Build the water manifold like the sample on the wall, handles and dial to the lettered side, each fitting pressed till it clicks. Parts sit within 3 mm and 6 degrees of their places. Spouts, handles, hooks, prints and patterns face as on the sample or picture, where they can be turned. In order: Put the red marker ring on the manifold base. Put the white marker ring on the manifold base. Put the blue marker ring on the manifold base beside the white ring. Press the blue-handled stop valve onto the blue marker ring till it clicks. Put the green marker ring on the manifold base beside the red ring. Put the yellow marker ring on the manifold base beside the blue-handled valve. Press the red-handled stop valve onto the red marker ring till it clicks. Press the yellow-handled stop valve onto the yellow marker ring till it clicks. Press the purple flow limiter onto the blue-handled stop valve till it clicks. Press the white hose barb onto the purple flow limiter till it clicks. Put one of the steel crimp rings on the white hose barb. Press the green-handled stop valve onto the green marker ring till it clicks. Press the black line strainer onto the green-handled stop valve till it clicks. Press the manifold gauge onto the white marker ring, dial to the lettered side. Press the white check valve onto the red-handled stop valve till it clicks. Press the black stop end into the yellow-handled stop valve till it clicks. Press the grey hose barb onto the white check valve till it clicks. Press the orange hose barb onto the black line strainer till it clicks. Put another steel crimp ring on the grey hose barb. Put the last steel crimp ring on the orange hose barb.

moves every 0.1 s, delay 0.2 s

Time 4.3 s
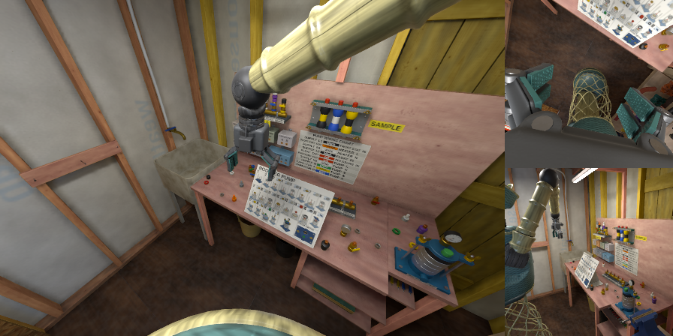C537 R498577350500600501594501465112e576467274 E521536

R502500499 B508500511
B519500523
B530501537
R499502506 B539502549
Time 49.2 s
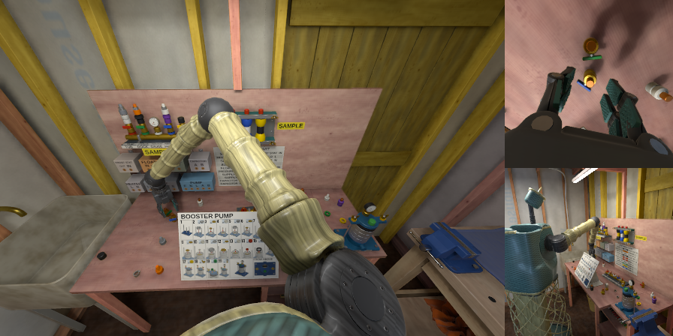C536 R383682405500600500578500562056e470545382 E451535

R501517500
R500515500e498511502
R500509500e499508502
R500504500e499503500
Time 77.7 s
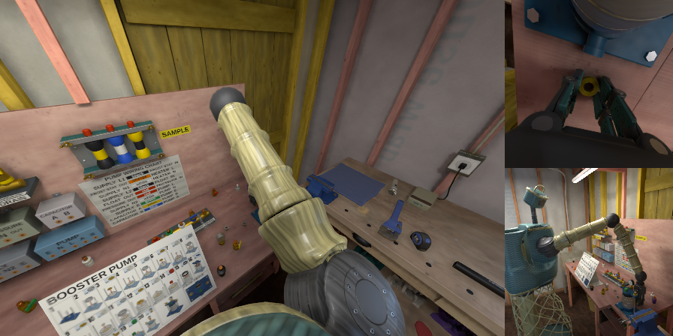C536 R502700440499600500420499440029e480538384 E451535

R458478481500491499500
R448478477500482500500
R445479475500474500500
R444481475499470500500
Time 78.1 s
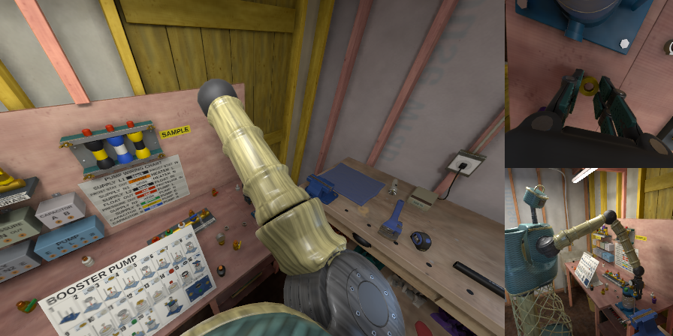C536 R491692435500600500424500435029e472531377 E451535

R442483475499468500500
R440483475499467501500
R441484475499468501500
R441485475499468500500
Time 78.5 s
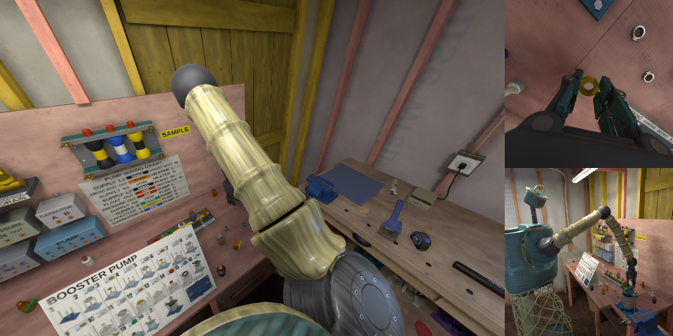C536 R469684426500600500453500412029e461521364 E451535

R444488476500468500500
R450492479500469501500
R462496484499475501500
R477501490499483501500
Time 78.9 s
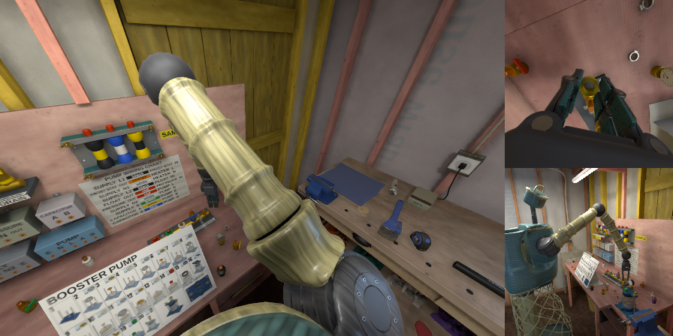C536 R440677413501600500508500400029e451516352 E451535

R488503495500490501500
hold
hold
hold
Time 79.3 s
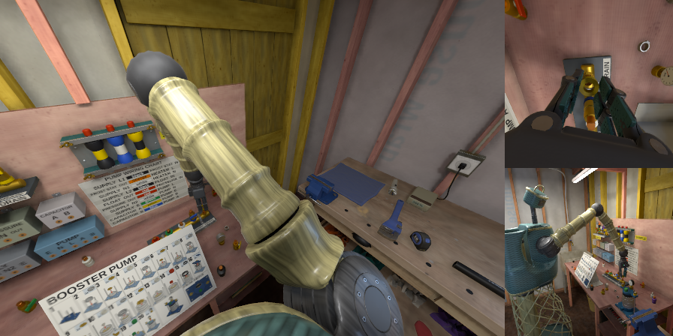C536 R428677408500600500537500407029e449516349 E451535

hold
hold
R500501500
hold
R501500500
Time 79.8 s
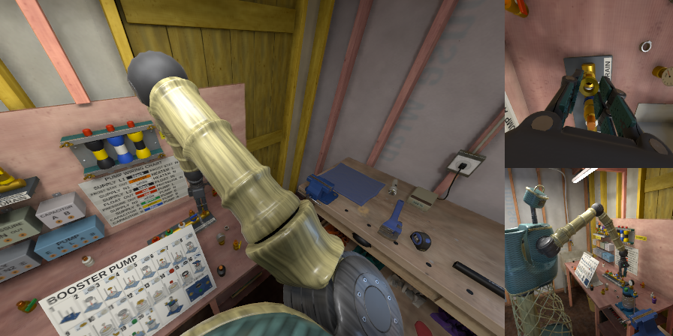C536 R428677408500600500537500407029e449516350 E451535

hold
R500499500
hold
R499502500
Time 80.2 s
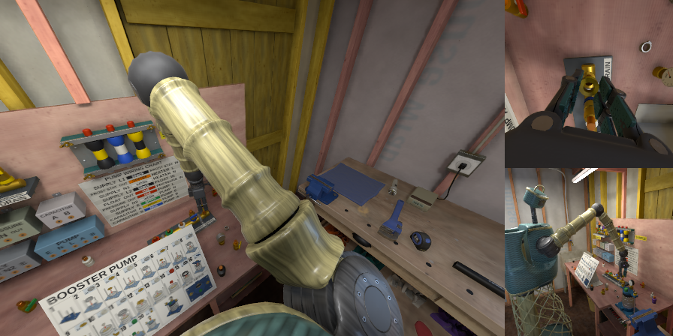C536 R428677408500600500537500407029e449516350 E451535

R499505499
R500506499
R500506499
R500506499
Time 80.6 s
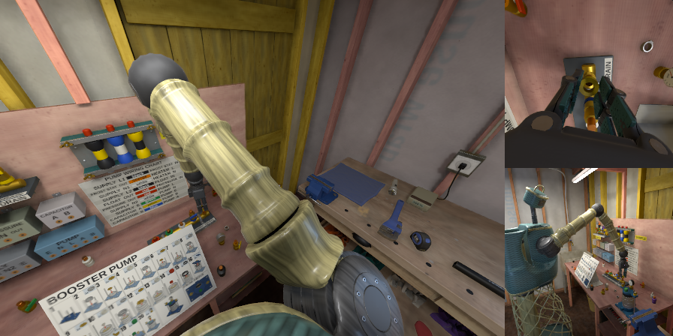C536 R428678408500600500537500407029e449517350 E451535

R500506500
R500508500
R500509500
R500511500
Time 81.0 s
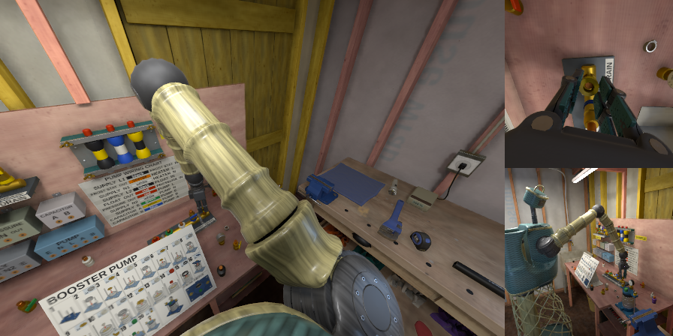C536 R428681408500600500537500407029e448519352 E451535

R500510500
R500508499
R500505499
R500502500
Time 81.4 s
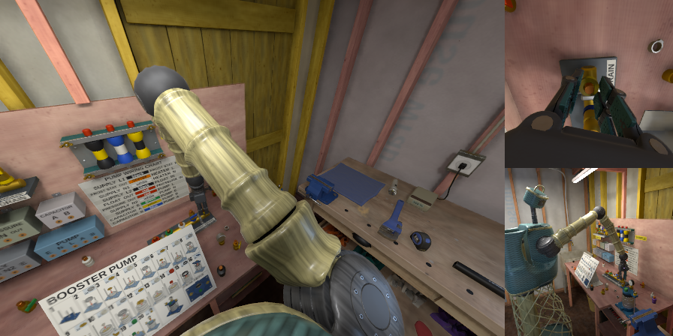C536 R428686408500600500537500407029e447522353 E451535

hold
hold
R500500499500500500526
hold
hold
